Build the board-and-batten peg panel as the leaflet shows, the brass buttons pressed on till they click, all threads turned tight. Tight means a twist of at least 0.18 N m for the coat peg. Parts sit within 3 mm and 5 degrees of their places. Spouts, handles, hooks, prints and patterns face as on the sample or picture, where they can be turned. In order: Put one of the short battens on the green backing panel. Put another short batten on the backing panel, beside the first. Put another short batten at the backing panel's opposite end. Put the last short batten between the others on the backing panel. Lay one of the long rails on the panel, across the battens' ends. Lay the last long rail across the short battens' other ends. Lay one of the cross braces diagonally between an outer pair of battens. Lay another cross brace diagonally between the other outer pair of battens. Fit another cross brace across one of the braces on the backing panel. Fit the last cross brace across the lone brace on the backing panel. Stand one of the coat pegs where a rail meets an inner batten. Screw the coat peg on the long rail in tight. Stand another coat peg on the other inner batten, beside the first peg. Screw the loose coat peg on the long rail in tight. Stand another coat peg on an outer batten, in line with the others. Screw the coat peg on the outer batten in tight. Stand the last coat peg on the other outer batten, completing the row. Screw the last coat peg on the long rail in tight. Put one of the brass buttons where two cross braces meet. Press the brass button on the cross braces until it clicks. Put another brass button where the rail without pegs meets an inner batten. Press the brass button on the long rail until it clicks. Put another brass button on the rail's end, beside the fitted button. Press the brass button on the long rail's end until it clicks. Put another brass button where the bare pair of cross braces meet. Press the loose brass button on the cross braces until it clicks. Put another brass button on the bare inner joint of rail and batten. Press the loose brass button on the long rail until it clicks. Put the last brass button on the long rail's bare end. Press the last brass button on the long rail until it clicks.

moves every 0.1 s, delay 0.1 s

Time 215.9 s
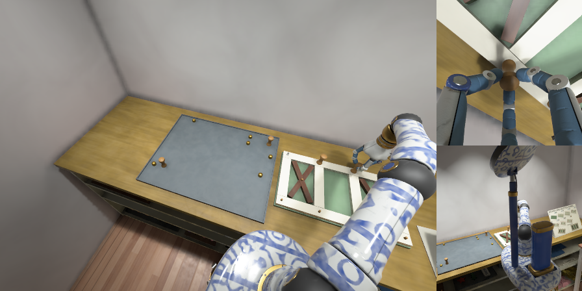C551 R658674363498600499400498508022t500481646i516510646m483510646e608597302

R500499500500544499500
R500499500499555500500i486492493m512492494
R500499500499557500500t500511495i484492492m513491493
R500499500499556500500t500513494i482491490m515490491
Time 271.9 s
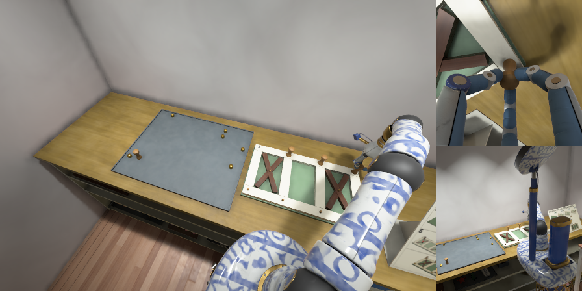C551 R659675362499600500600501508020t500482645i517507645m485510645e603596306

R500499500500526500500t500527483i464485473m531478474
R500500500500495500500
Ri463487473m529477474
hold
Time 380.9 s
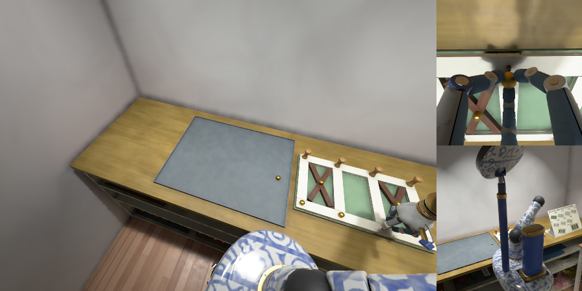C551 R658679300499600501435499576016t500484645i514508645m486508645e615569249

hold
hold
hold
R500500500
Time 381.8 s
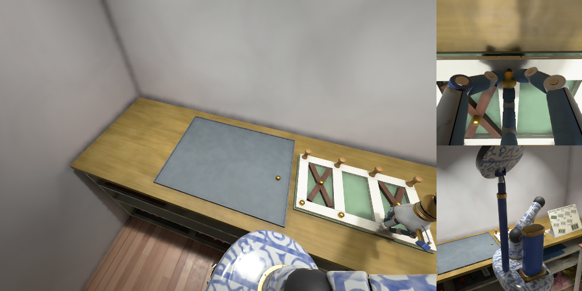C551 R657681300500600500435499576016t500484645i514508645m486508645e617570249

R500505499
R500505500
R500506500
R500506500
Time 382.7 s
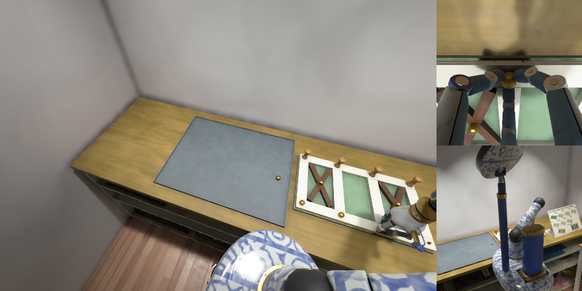C551 R657685300500600500434500575016t500484645i514508645m485508645e618573250

Rt500499500i501500500m499500500
R500499500t500499500i501501500m499501500
R500498500t500498499i502501499m498501499
R500496500t500498500i502501500
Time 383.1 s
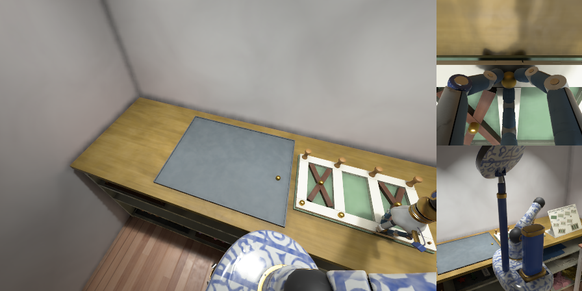C551 R657685300500600500434500575019t500482646i515508646m484509646e618572250

R500492500t500498500i502501500m498501500
R500489500t500500501i500500501m501500501
R500489500t500503501i498499501
R500490500i497499501m503499501
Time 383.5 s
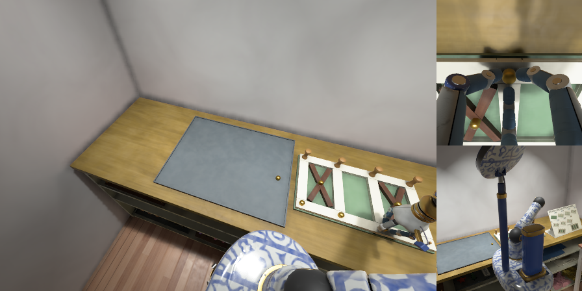C551 R657682300500600500434500575023t500481646i517509646m482510646e617571249

R500493500t500504500i496498500m504498500
Rt500505500i496498500m504498500
R500500501500500501500t500505500i496497500m504498500
R500501501t500504500i496498500m504498500
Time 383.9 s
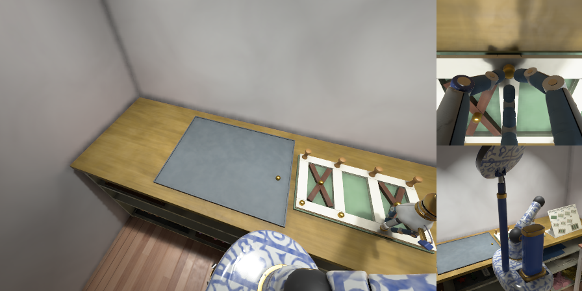C551 R657679300500600500434500575015t500485646i513508647m486508646e616569249

R500503500t500505500i495497500m504498500
R500505500t500505500i495498500m504497500
R500506500t500505500i495497500m504497500
R500505500t500505500i495497500m504497500
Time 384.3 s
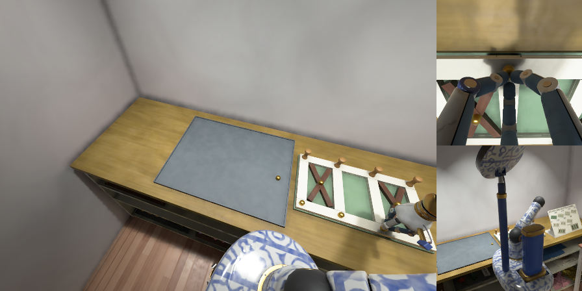C551 R657680300499600500434499575004t500491647i508505647m490506647e617570249

R500505500t500501500i499499499m505497500
R500507500t500506496i491494494m508496495
R500510500
R500511500
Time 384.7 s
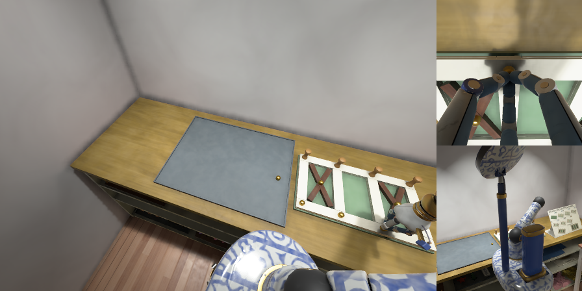C551 R658681301499600500434499575001t500492648i508505648m492505648e617571249

R500511500i491495495
hold
hold
R500499500t500505498i493496496m506496497
R499488501t500497499i500500498m499500498
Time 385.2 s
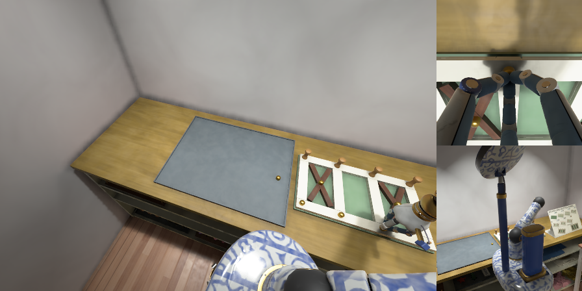C551 R658682301499600500434499575002t500492646i508505647m492505647e618571250

R492482505t500488501i508505500m492505500
R482483510t500485501i512507501m488507501
R472488519
R464492525e488486513
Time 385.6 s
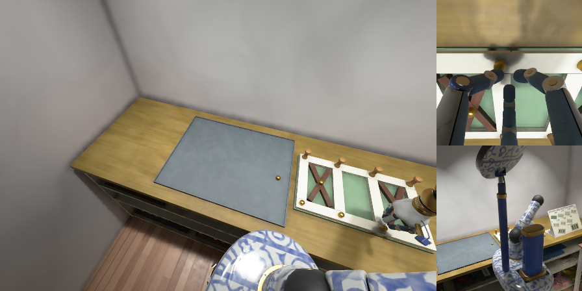C551 R652676303499600500434499576020t500481647i515509647m484509646e614567250

R457495528e488487516
R454496530e487488519
R453497531e487489522
R452499531e487492523
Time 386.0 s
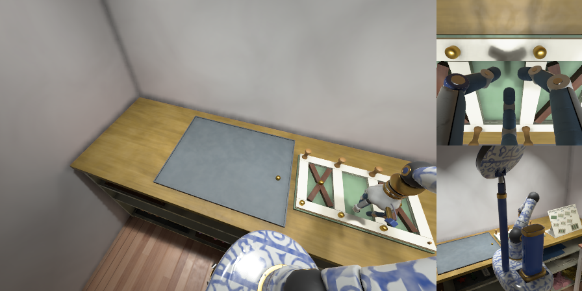C551 R634673316499600500434500575028t500478647i519511647m481511647e608560257

R452500531e487493525
R452501531e487495526
R452501531e488497526
R452502531e488500527
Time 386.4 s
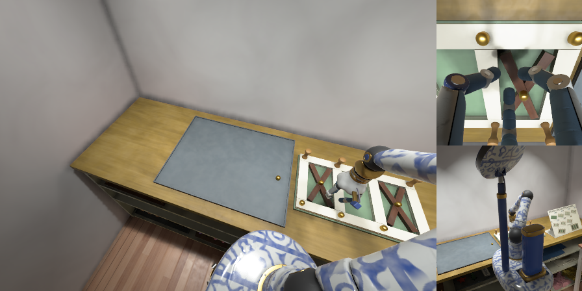C551 R613674329499600500434500575028t500478647i519511647m481511647e602557268

R453502531e487501528
R452503531e486503529
R452504531500501500500e485504530
R452505530
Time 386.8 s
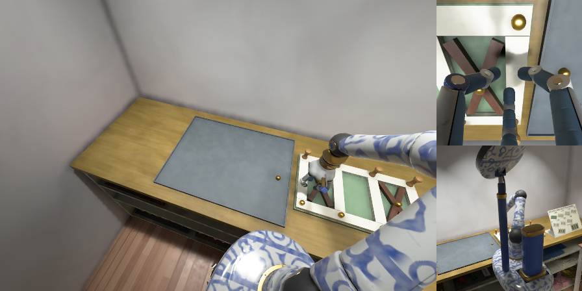C551 R593675342500600500435500576028t500478647i519511647m481511647e596557280

R455505529
R459507527
R467509522
R475509516
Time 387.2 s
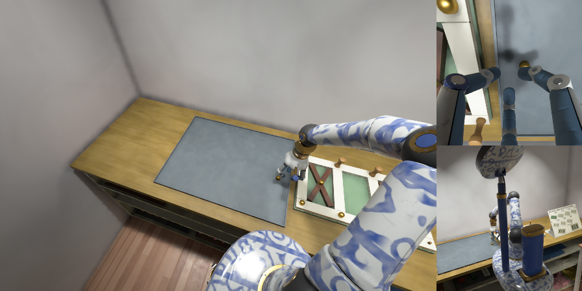C551 R574677354500600499435501576028t500478647i519511647m481511647e589560293

R487505508
hold
hold
hold
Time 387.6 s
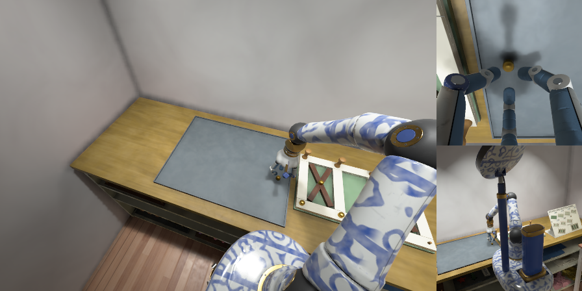C551 R569679357500600499435500576028t500478647i519511647m481511647e586563299

R501505500
R501510500
R501513500
R500514500
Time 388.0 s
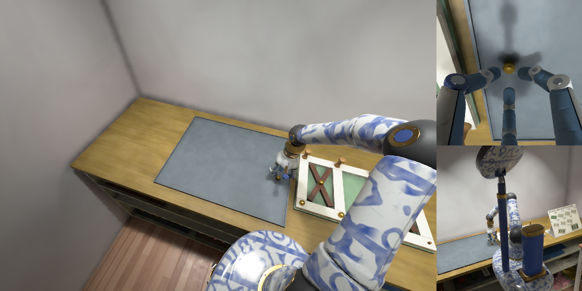C551 R570682357499600500435500576028t500478647i519511647m481511647e587564299

R500516500
R500516499
R500512499
R500508500t500504500i497498500m503498500
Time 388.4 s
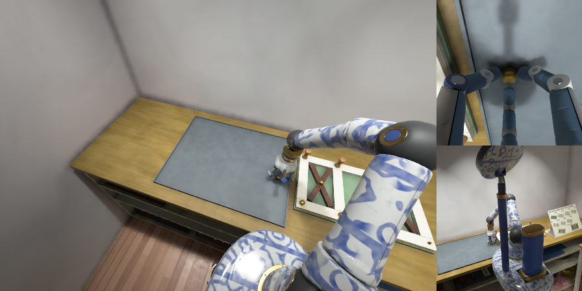C551 R570689356499600499435500576028t500478647i519511647m481511647e587567302

R500505500t500509500i495497500m508496500
Rt500506500m509495500
Rt500506500i495497500m505497500
R500502500t500502499i497498499m502499499
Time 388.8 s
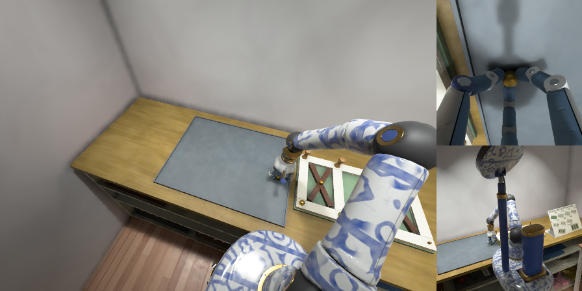C551 R570690357499600500435500576018t500484647i516509647m486508647e587568304

Rt500506497i493496496m505497496
Rt500509495i489494494m510494494
Rt500510495i488493493m512494493
Rt500509496m511494494
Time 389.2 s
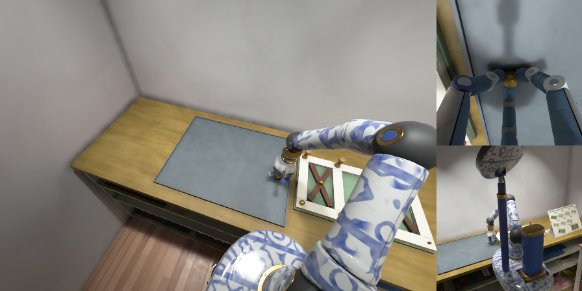C551 R570690357499600500435500576016t500485646i515509647m486508646e587568304

Ri489493494
hold
R501500499
R504493498
R508485495
R517481490e511489481
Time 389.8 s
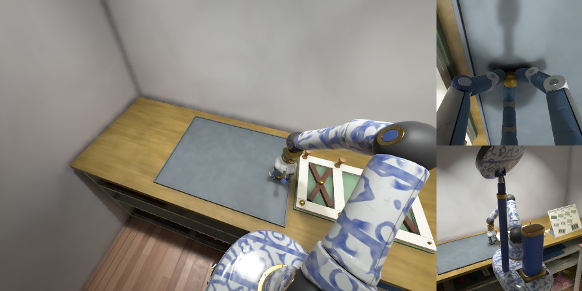C551 R570689356499600500435500576015t500485646i514509646m486508646e587568302

R528481484
R538483479
R543485476
R546488474
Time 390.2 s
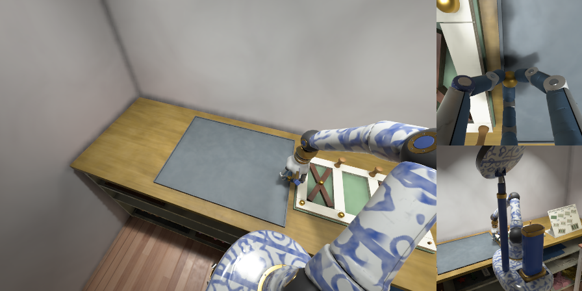C551 R581682350499600500435500576015t500485646i514509646m486508646e592562293

R547491474
R547493473
R547494473
R547495473e517502471
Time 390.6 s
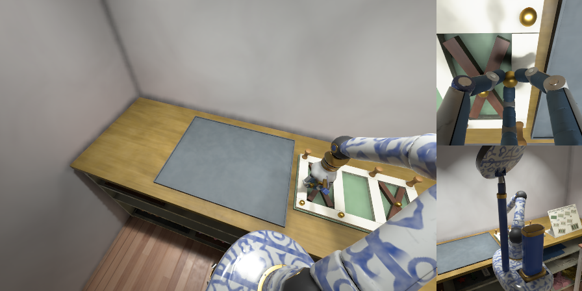C551 R601677339499600500435500576015t500485646i514509646m486508646e599559280

R547496474
R548497474
R547497473
R547498473
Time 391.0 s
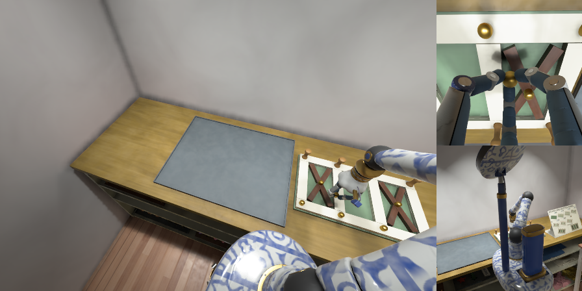C551 R619676329499600500435499576015t500485646i514509646m486508646e606561268

R547499473
R547499473
R548500473
R548500473e515517481
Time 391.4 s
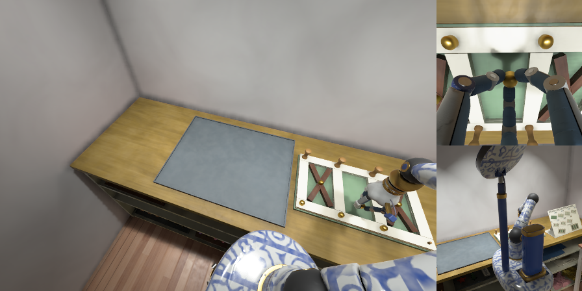C551 R639675318499600500435499576015t500485646i514509646m486508646e611564259

R547501474
R547501473
R547502473
R547502473
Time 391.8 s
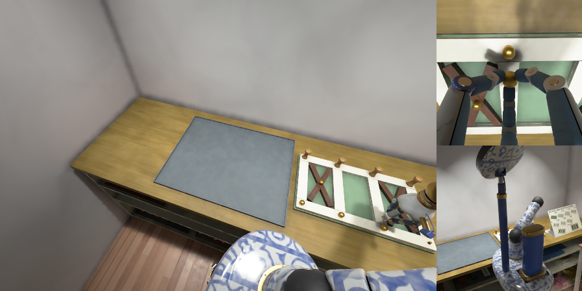C551 R660675307499600500435499576015t500485646i514509646m486508646e617572252

R547503474
R545504475500499499500
R542505477
R534505481
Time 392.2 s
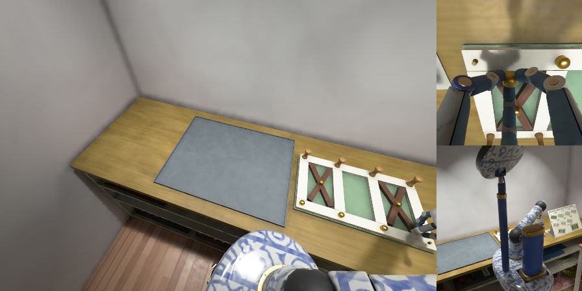C551 R682676294499600500435499576015t500485646i514509646m486508646e623582249

R524506487
R513505494
R504504499
R500502500
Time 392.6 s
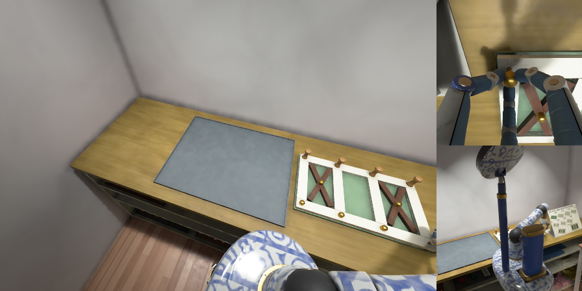C551 R693679288499600500434499575015t500485646i514509646m486508646e626591250

hold
hold
R500501500
R500504500
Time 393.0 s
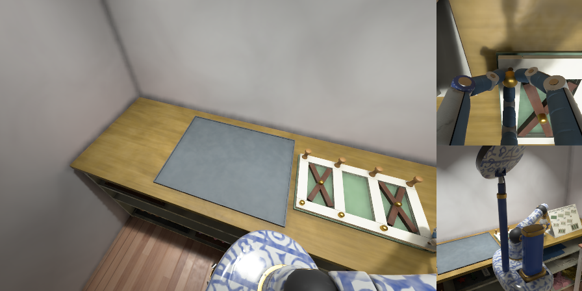C551 R693679288499600500434500575015t500485646i514509646m486508646e626591250

R500505500
R500505500m511495495
R500505500
R500506500
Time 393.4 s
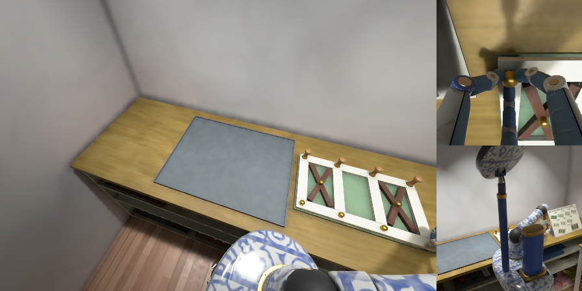C551 R693682288499600500434499575015t500485646i514509646m486508646e627592250

R500506500
R500505500
R500505500
R500504500
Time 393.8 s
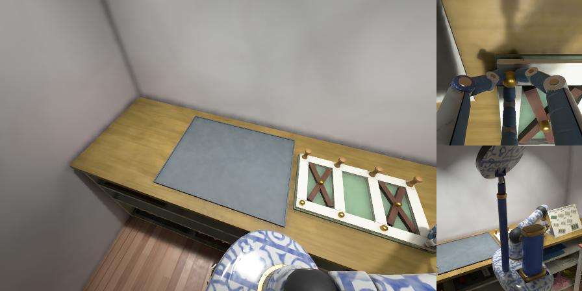C551 R693684288499600500434499576015t500486646i515509646m487508646e627594250

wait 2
R500500500t500505498i494496497m506497497
R500499500t500501500i499500500m501500500
Rt500499500i501500500m499500500
R500499500t500498500i501501500m499501500
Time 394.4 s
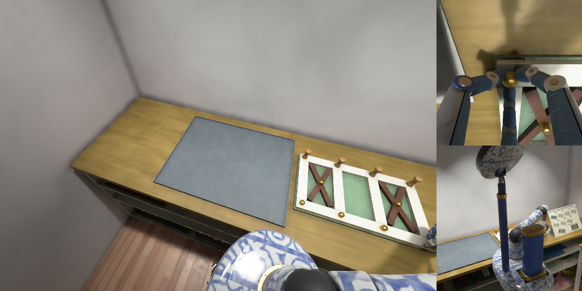C551 R693685288499600500434500576017t500485647i516509647m486509647e627594250

R500498500t500498499i502501499m498501499
R500497500t500497500m498501500
R500493500t500494500i505502500m495503500
R500489500t500503500i498499500m502499500e499497496
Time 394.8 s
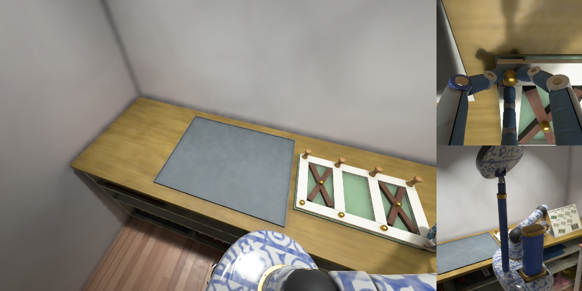C551 R693684288499600500434500575022t500482646i517510646m484510646e627594250

R499488500i497498500m504497500
R499490500t500505500i496498500m504497500
R499494501t500505500i496498500m504497500
Rt500505500i496498500m504497500
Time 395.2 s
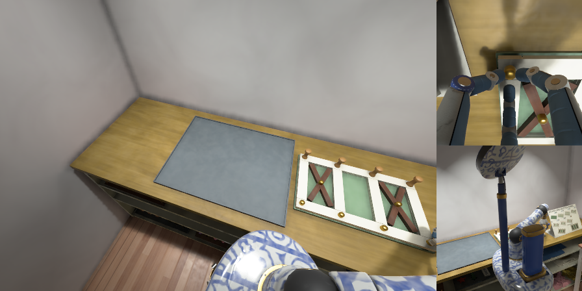C551 R693679288500600500434500576017t500485646i516509646m486508647e627592249

Rt500505500i496498500m504498500
R500501501t500505500i496498500m505498500
R500503501t500505500i496497500m505498500
R500505500t500505500i496497500m505497500
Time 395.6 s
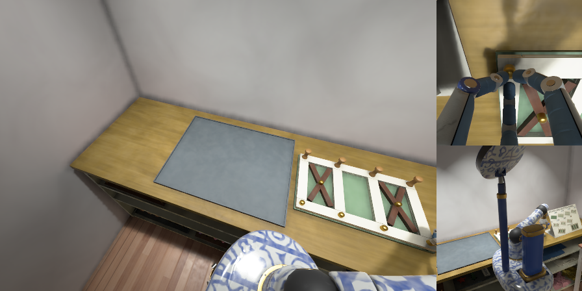C551 R693679288499600500434500575007t500491647i512507646m490506647e627592249

R500505500t500504500i496497500m505497500
R499505500i496498500
R499506500t500502499i499499499m502498498
R500508500t500507496i492496495m509494494
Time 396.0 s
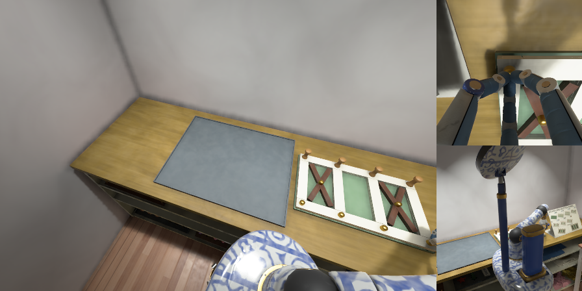C551 R693681288500600500434500575001t500493648i509505647m493505648e627592249

R500510500
R499512500
hold
hold
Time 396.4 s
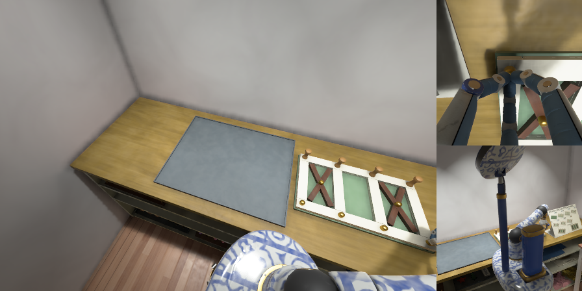C551 R694681289500600500434500576001t500493647i509505647m493505648e628593250

R500500500
R500488500i492495496m509494495
R500478500t500497499i500500498m501499497
R497473499t500479501i516509501m483509500
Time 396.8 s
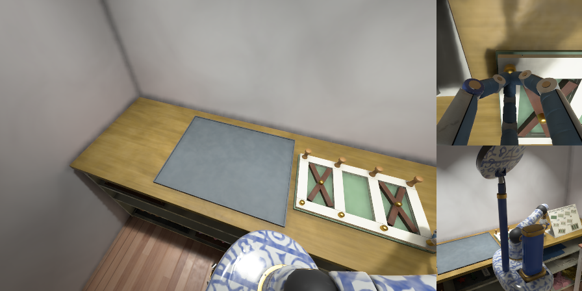C551 R693678288500600500434500576000t500494647i507504646m494504647e626591249

R488473497t500472500i526515501m473515500
R479473494t500472500i524514501m474515501
R474472492t500483499
R473473493
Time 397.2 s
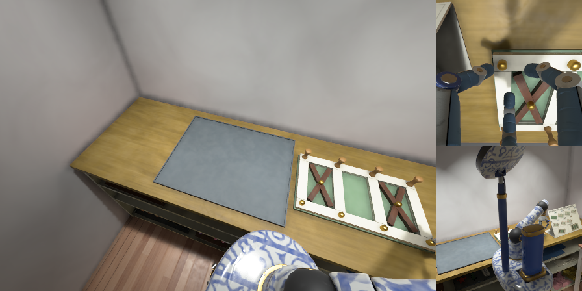C551 R687667287500600500434500575054t500465647i530517647m470518647e623581246

R473473493500501501500
R472472493e481472485
R473472493e480473486
R473473493
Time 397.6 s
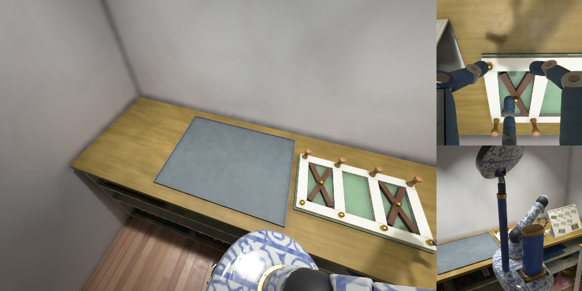C551 R675655284500600500435500576064t500460646i534520647m465520647e614567240

R473473493
R475475493
R484484496
R494494499
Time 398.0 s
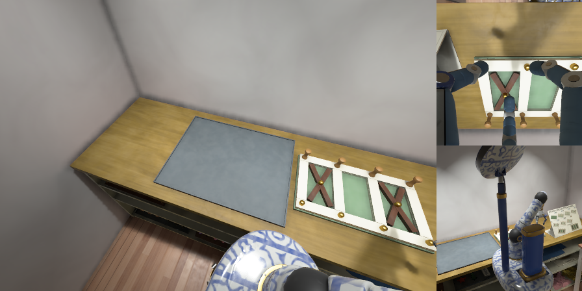C551 R665645281500600500435500576064t500460646i534520647m465520647e604556236

hold
hold
hold
hold
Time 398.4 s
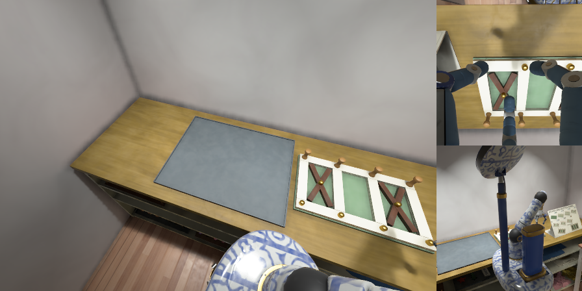C551 R664644281499600500435500576064t500460646i534520647m465520647e602555235

hold
hold
hold
hold
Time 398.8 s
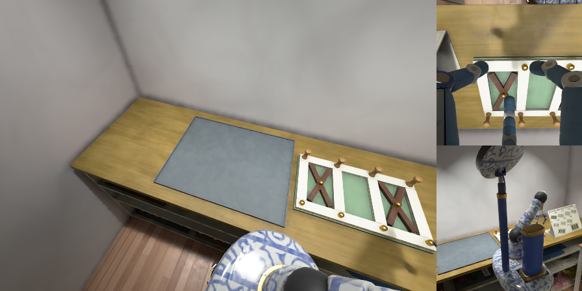C551 R664644281499600500435500576064t500460646i534520647m465520647e602555236

hold
hold
hold
hold
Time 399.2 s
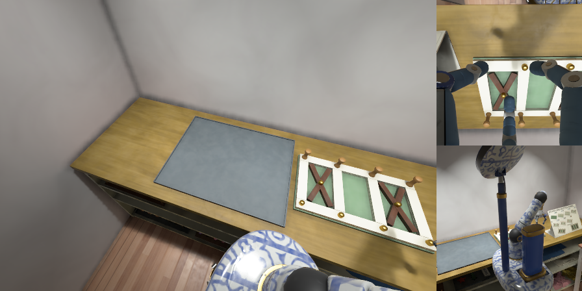C551 R664644281499600500435500576064t500460646i534520647m465520647e602555235

done
